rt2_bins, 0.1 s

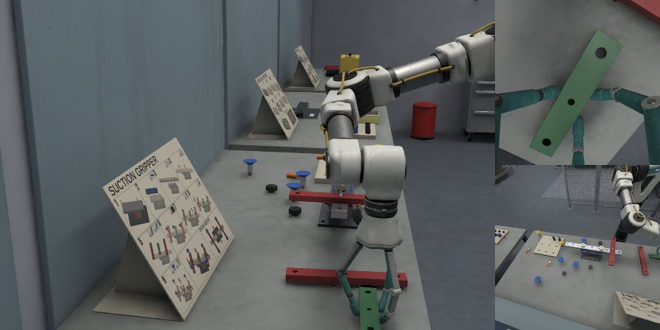R 474 62 20, 0 0 -100, -91 41 0, 41, tips 0 -32 199, 20 14 200, -21 14 199. Base. Camera 969 981 603, -25 -93 -27, -97 26 0

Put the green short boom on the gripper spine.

0 128 128 128 128 128 128 255 128 133 126 123 125 126 133 125 126 128 128 128
